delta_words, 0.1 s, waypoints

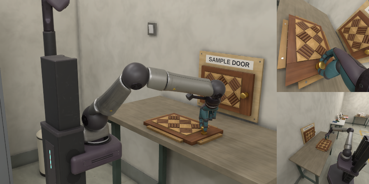R 300 524 1347, 0 100 -1, 2 1 100, 23, tips 14 28 124, 24 66 125, 6 66 125, -10 40 60, -21 40 54. Base. Camera 1377, 0 26 97, 100 0 0

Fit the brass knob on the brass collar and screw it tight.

R near 1 cw 47 close 15t502508498i500497499m500497499r500501497l500501497 B500500500
